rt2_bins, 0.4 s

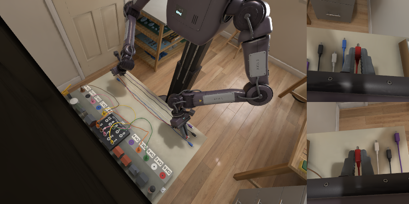R 361 -310 902, 8 -64 -76, -100 -5 -6, 11. L 354 322 902, 14 71 -69, 99 -6 15, 11. Base. Camera 738 342 1661, -45 -32 -84, -70 71 10

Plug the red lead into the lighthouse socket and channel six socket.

0 158 199 180 192 74 123 255 155 138 179 85 67 116 255 128 128 128
